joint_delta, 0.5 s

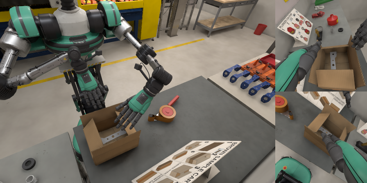R joints 59 36 -67 133 57 -100 84, 297 -12 246, -36 12 -93, 93 8 -35, 29, tips 55 104 74, 27 143 97, 5 153 102, -18 147 95, -39 122 86. L joints 57 26 -39 73 82 -90 -28, 516 93 261, -30 -8 -95, -40 92 5, 26, tips 55 -104 74, 26 -139 102, 4 -150 107, -18 -145 97, -40 -122 85. Torso joints 410. Base. Camera 873 -113 796, -59 39 -70, 49 87 7

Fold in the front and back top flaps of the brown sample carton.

R525481401563416492424499t500500500i500500500m500500501r500500500l500499501 L504503471513513503230501t500500500i501498496m500496495r500501501l500500500 T501 B500500500
